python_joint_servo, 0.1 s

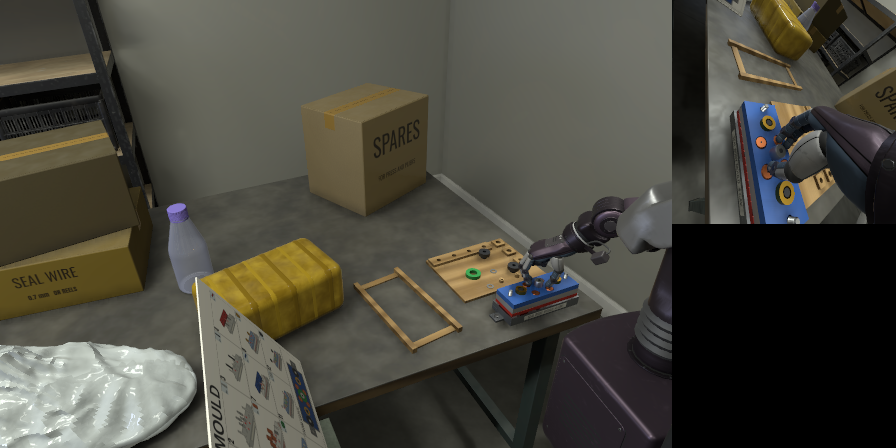R joints 116 59 -122 116 98 -37 -1, 467 -144 71, 3 1 -100, 59 80 3, 26, tips 12 20 104, 20 58 105, 5 59 105, -8 34 54, -18 33 49. Torso joints 480. Base. Camera -256 405 741, 84 -14 -52, -20 -98 -7
arm.servo_j([2.025, 1.033, -2.131, 2.032, 1.703, -0.654, -0.019])
arm.gripper.move(0.026)
arm.move_thumb(0.012, 0.020, 0.104)
arm.move_index(0.020, 0.058, 0.105)
arm.move_middle(0.005, 0.059, 0.105)
arm.move_ring(-0.008, 0.034, 0.054)
arm.move_little(-0.018, 0.033, 0.049)
torso.move(0.480)
base.move(0.000, 0.000, 0.000)

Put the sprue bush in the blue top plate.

arm.servo_j([2.040, 1.036, -2.118, 2.032, 1.723, -0.676, -0.024])
arm.move_thumb(0.013, 0.020, 0.104)
arm.move_index(0.020, 0.059, 0.105)
arm.move_ring(-0.008, 0.034, 0.055)
arm.move_little(-0.018, 0.033, 0.050)
